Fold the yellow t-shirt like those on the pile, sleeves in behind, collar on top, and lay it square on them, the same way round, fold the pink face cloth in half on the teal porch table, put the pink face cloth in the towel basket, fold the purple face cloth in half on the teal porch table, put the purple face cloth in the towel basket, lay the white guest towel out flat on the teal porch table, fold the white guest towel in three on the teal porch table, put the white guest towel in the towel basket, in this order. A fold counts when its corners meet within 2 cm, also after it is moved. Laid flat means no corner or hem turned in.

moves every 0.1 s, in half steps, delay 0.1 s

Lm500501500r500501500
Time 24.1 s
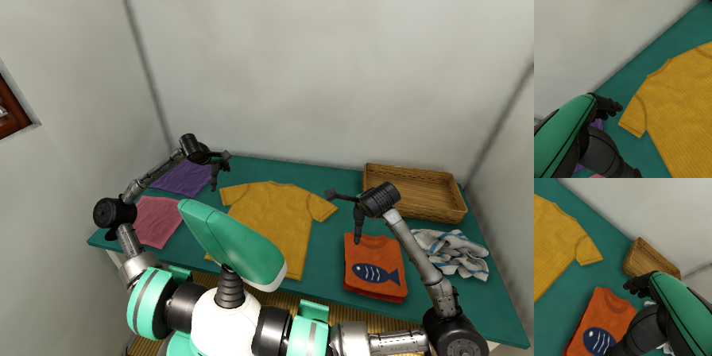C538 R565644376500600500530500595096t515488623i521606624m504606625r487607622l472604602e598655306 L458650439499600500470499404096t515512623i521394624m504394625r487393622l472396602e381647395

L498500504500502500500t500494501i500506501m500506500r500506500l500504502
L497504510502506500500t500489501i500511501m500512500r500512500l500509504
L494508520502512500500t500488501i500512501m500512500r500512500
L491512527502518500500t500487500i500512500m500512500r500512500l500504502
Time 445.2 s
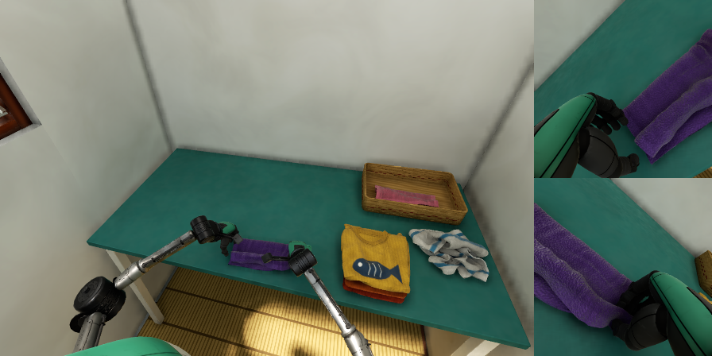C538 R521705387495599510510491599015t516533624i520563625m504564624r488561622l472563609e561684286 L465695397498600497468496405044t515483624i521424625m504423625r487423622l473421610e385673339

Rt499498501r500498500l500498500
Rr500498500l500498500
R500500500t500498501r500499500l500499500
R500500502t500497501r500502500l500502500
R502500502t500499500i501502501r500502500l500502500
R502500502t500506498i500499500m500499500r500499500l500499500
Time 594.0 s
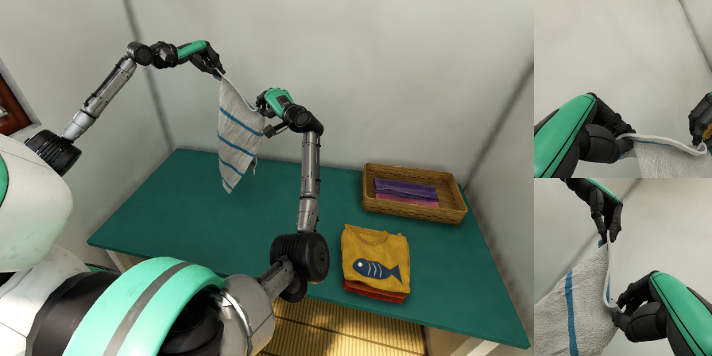C538 R499588447460561568470421553000t519545622i522563626m504555625r488553622l473555609e518612327 L467561457556577530446561442000t515460625i525450626m503452626r488453622l473451610e373583381

R496502502
R490504503t498512495i499485496m500498499r500501500l500501500
R488506503t497498500i499494498m500504500r500507500l499507500
R490506503t496492502i499495499m500504501l500506500
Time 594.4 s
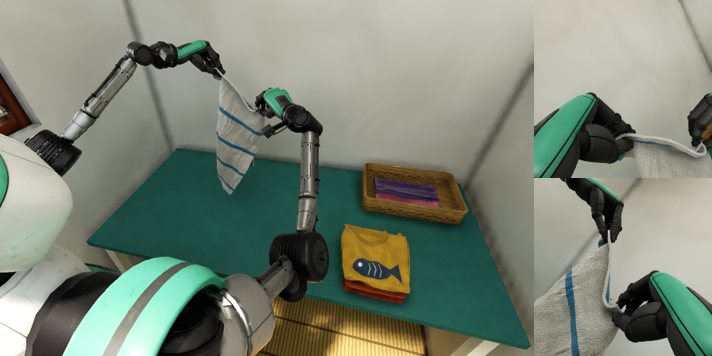C538 R498588448460561568470421553000t519544623i522563626m504555625r488553622l473555609e517612327 L467560457556577530446561442000t515460625i525450626m503452626r488453622l473451610e373582381

R492506501t496485502i499502499m500509501r500509500l501508500
R494504499t496490501i500500499m500503500r500503500l500503500 L500498498500500500500
Rt497488500i500506499m500506500r500507500l500507500
R500500498t499489500i500509500m500509500r500510500l500509500
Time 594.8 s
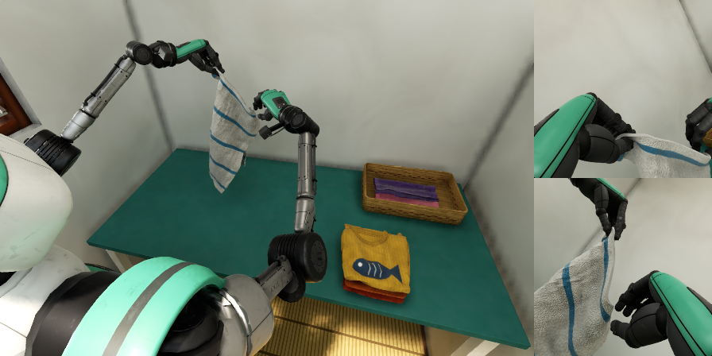C538 R497590448460561568470421554016t515531625i521562625m504562625r488562622l473563609e517612327 L467560457556577530446562442000t515460625i525450625m503452626r488453622l473451610e373582381

R502498498t500492500l500510500
Rt501496500
hold
hold
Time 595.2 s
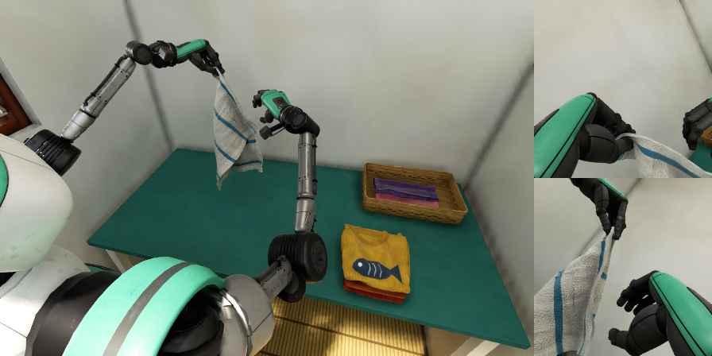C538 R497590448460561568470421554034t515522624i521571625m504571625r487571622l473574609e517612327 L467560457556577530446562442000t515460625i525450625m503452626r488453622l473451610e373582381

R505498494500500502500t500499500i500501500m500501500r500501500l500501500
R511496489497502506500t500497500i500503500m500503500r500503500l500503500
R518496484497502510500i500503500r500503500
R522496480497502516500
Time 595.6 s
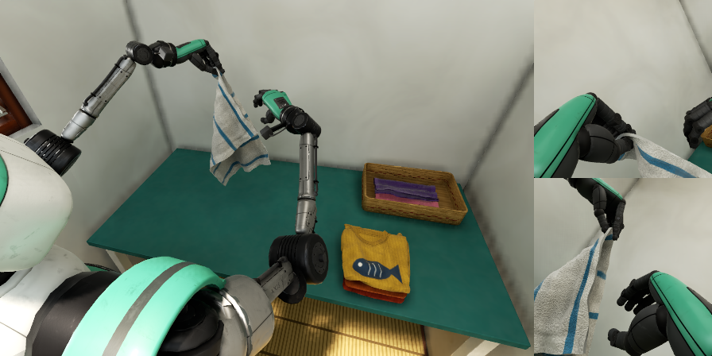C538 R499589446459561568472421555037t515521624i521573625m504573625r487573622l473576609e518613326 L467560457556577530446562442000t515460625i525450625m503452626r488453622l473451610e373582381

R529496472494504522500
R533496467492506525500e523514468
R529496465491506527500
R525498466491506529500t500498500i500502500m500502500r500502500l500502500
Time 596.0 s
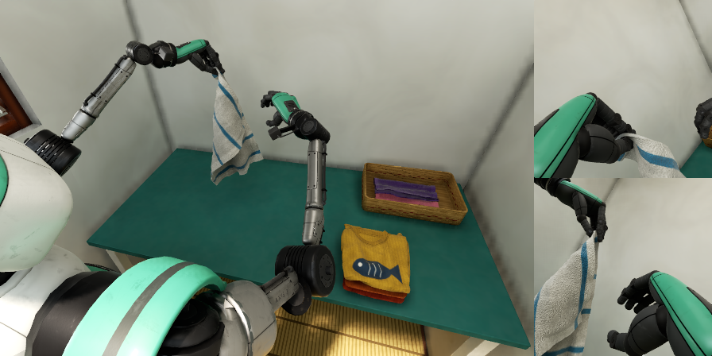C538 R505588440452557567487420559040t515519624i521574625m504574625r487575622l473577609e522617319 L467560457556577530446562442000t515460625i525450625m503452626r488453622l473451610e373582381

R514502473489506531500
R504502480489506533500m500502500
R499506486489508533500
R499510492489508533500
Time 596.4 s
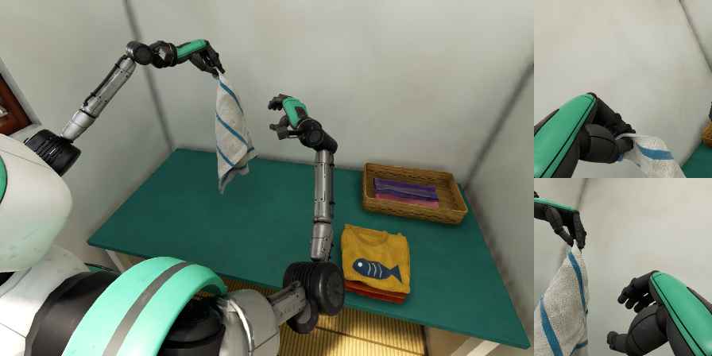C538 R507588435442549565509425565043t515518624i521576625m504576625r487576622l472578609e524621313 L467560457556577530446562442000t515460625i525450625m503452626r488453622l473451610e373582381

R499514492491506531500
R497518492491506531500
R497524494489508533500
R497528494489508533500
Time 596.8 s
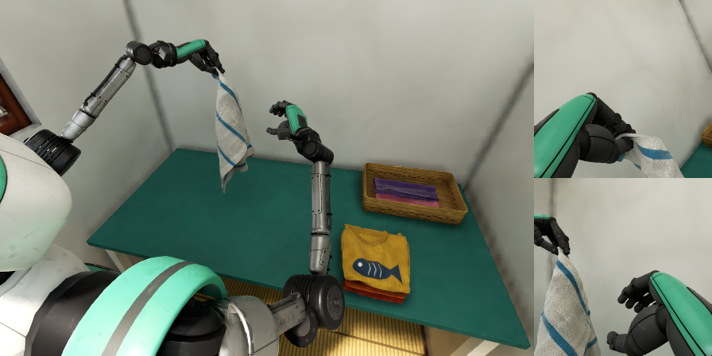C538 R507591433435539565530435569044t515518624i521576625m504576625r487577622l472578609e523626309 L467560457556577530446562442000t515460625i525450625m503452626r488453622l473451610e373582381

R497532492489506531500
R497534492489506531500
R497538494489508533500
R495540493491508533500
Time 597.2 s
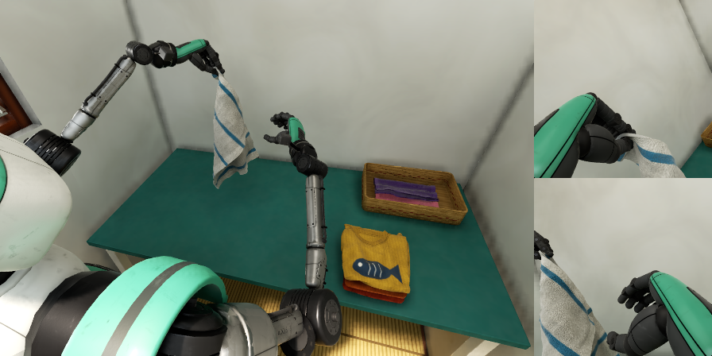C538 R506598432430529566548450572044t515518624i521576625m504576625r487577622l472578609e521631305 L467560457556577530446562442000t515460625i525450625m503452626r488453622l473451610e373582381

R495544493491506531500
R493546493489506531500
R493548493489506531500
R492546495489508531500
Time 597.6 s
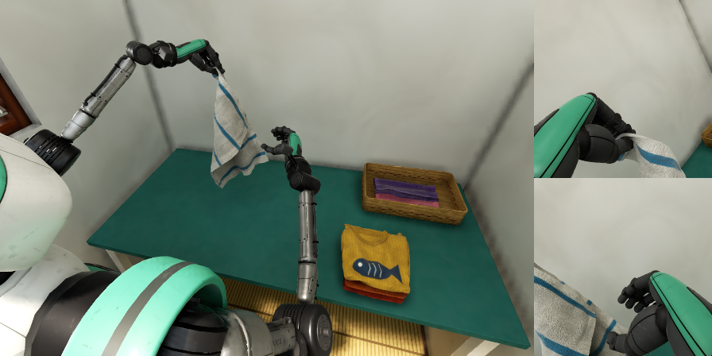C538 R505608430428517568561469573044t515518624i521576625m504576625r487577622l472578609e515637301 L467560457556577530446562442000t515460625i525450625m503452626r488453622l473451610e373582381

R492546495489508531500
R490546495491506529500
R492542495492504525500
R492536497494504522500
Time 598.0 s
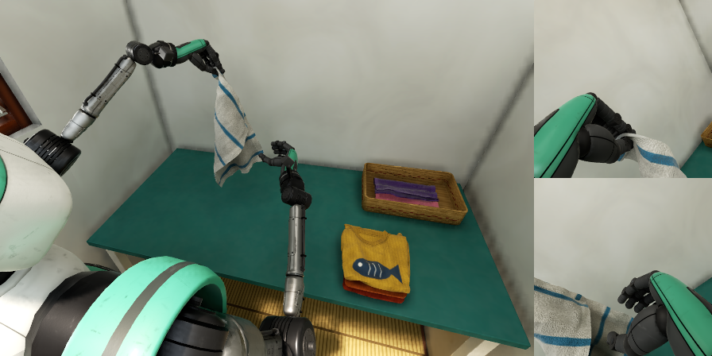C538 R503618429429506570570489571044t515518624i521576625m504576625r487577622l472578609e508643298 L467560457556577530446562442000t515460625i525450625m503452626r488453622l473451610e373582381

R494526497495504516500
R496518498497504510500
R498508500497502506500
R500502500
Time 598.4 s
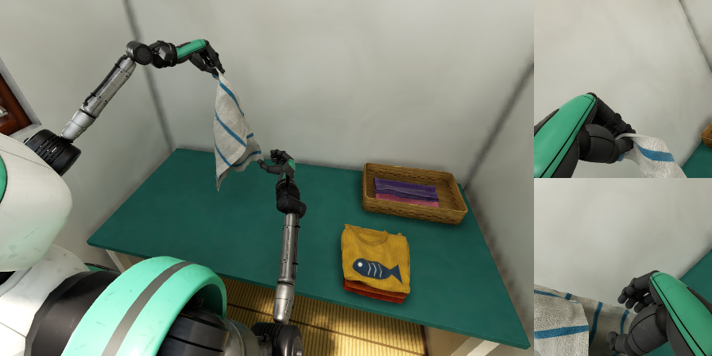C538 R502623429431500572572499569044t515518624i521576625m504576625r487577622l472578609e503645297 L467560457556577530446562442000t515460625i525450625m503452626r488453622l473451610e373582381

hold
hold
hold
hold
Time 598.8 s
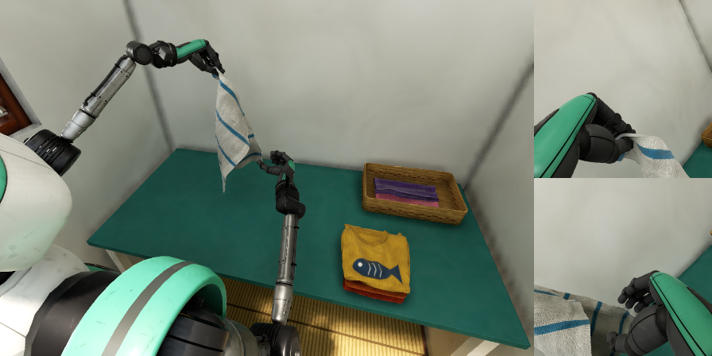C538 R502623429431501572572500569044t515518624i521576625m504576625r487577622l472578609e503645297 L467560457556577530446562442000t515460625i525450625m503452626r488453622l473451610e373582381

hold
hold
hold
hold
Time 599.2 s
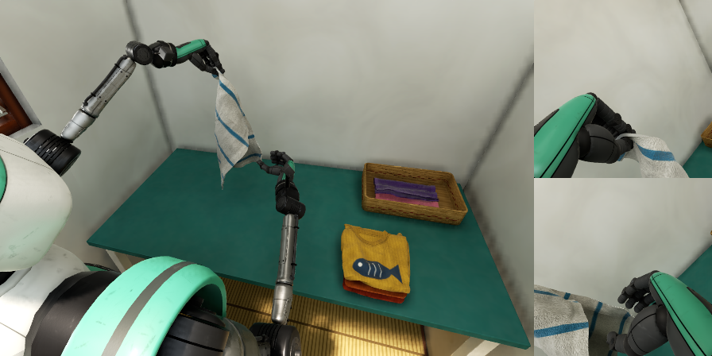C538 R502623429431501572572500569044t515518624i521576625m504576625r487577622l472578609e503645297 L467560457556577530446562442000t515460625i525450625m503452626r488453622l473451610e373582381

hold
hold
hold
hold
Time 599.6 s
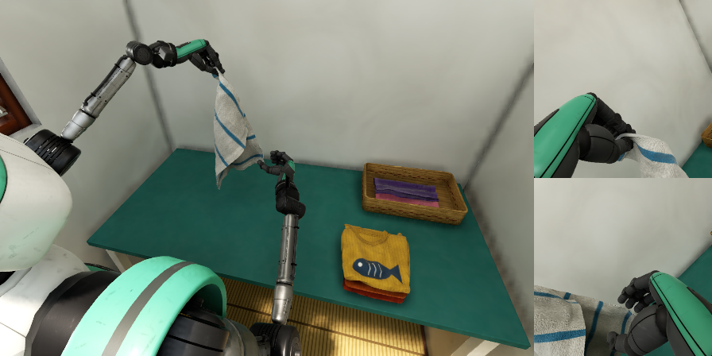C538 R502623429431501572572500569044t515518624i521576625m504576625r487577622l472578609e503645297 L467560457556577530446562442000t515460625i525450625m503452626r488453622l473451610e373582381

hold
hold
hold
hold
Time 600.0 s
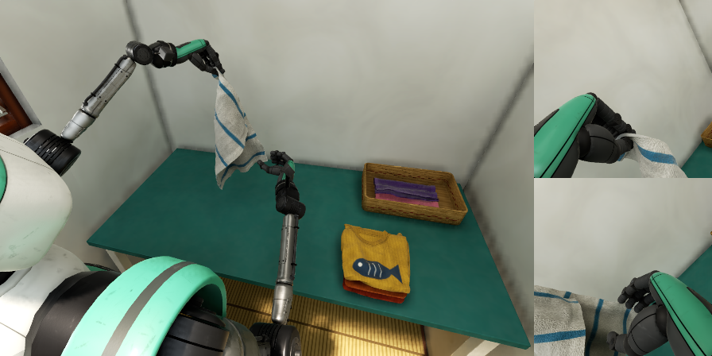C538 R502623429431501572572500569044t515518624i521576625m504576625r487577622l472578609e503645297 L467560457556577530446562442000t515460625i525450625m503452626r488453622l473451610e373582381

hold
hold
hold
hold
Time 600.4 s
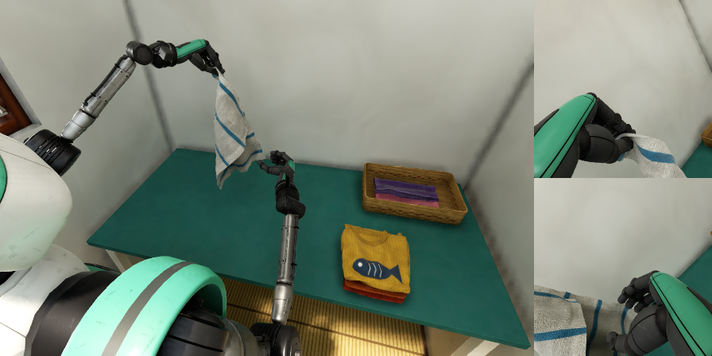C538 R502623429431501572572500569044t515518624i521576625m504576625r487577622l472578609e503645297 L467560457556577530446562442000t515460625i525450625m503452626r488453622l473451610e373582381

hold
hold
hold
hold
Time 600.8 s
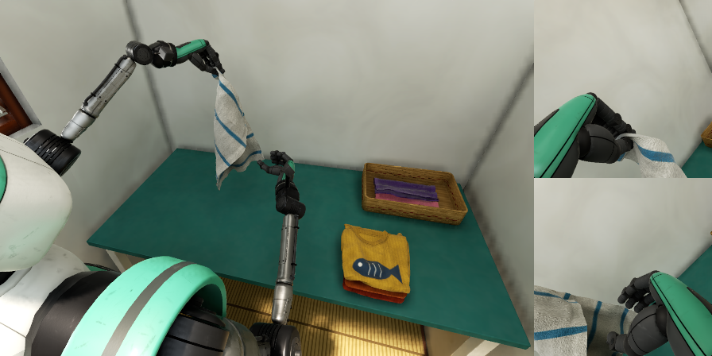C538 R502623429431501572572500569044t515518624i521576625m504576625r487577622l472578609e503645297 L467560457556577530446562442000t515460625i525450625m503452626r488453622l473451610e373582381

hold
hold
hold
hold
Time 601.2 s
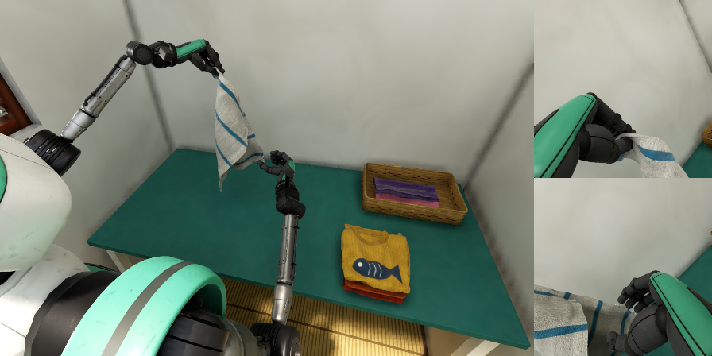C538 R502623429431501572572500569044t515518624i521576625m504576625r487577622l472578609e503645297 L467560457556577530446562442000t515460625i525450625m503452626r488453622l473451610e373582381

hold
hold
hold
hold
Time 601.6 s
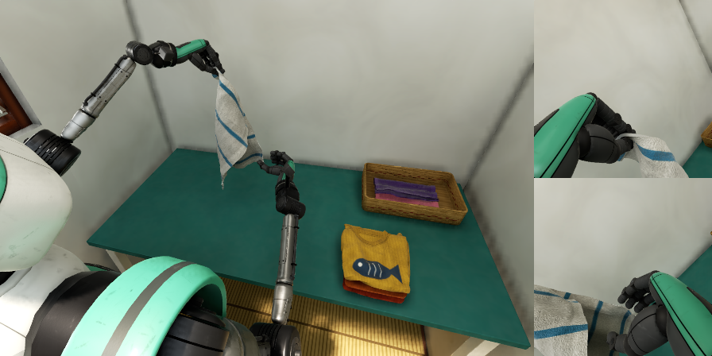C538 R502623429431501572572500569044t515518624i521576625m504576625r487577622l472578609e503645297 L467560457556577530446562442000t515460625i525450625m503452626r488453622l473451610e373582381

hold
hold
hold
hold
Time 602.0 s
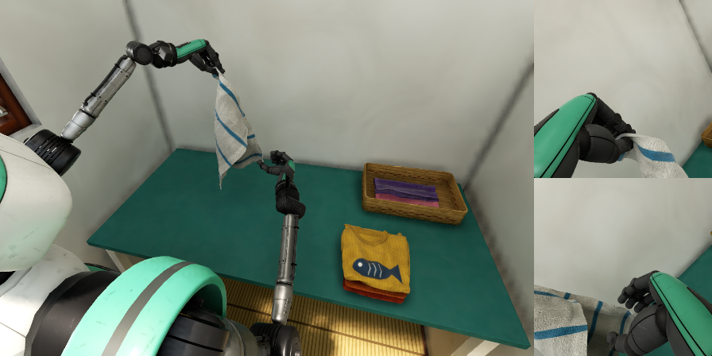C538 R502623429431501572572500569044t515518624i521576625m504576625r487577622l472578609e503645297 L467560457556577530446562442000t515460625i525450625m503452626r488453622l473451610e373582381

hold
hold
hold
hold
